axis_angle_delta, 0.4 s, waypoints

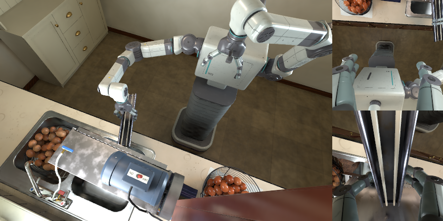R 525 -464 228, 12 7 -99, -31 95 3, 67, tips 0 -39 145, 12 45 147, -12 45 147. L 335 -60 638, 0 0 -100, 0 -100 0, 126, tips 0 75 145, 12 -74 147, -12 -74 147. Camera 875 -125 1163, -46 -13 -88, -35 93 5

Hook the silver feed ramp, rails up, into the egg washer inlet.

right position: 0.2 -8.1 3.6; rotation: -0.08 0.09 -0.99 15.4; gripper: 5.2; thumb: 0.0 3.5 -1.1; index: 0.0 -3.0 -0.5; middle: 0.0 -2.9 -0.5
left position: 0.0 0.0 0.0; rotation: -0.74 -0.67 -0.01 0.1
